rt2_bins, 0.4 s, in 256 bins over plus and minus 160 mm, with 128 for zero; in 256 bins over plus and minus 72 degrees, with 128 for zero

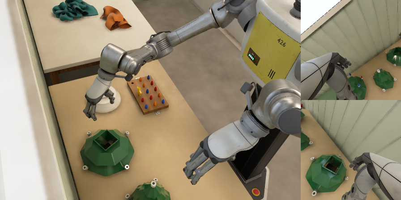R 705 -171 183, -14 -3 -99, 94 32 -14, 82, tips 11 2 134, 26 100 135, 7 100 135, -11 44 71. L 564 301 441, 0 0 -100, -100 0 0, 104, tips 9 10 133, 25 -112 135, 6 -113 135, -11 -113 131. Base. Camera 875 543 1059, -31 -59 -75, -91 41 6

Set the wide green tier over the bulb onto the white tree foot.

0 142 184 102 131 116 134 53 128 128 128 128 128 128 128 128 128 128 128 128 128 128 128 128 128 128 0 128 128 128 128 128 128 128 128 128 128 128 128 128 128 128
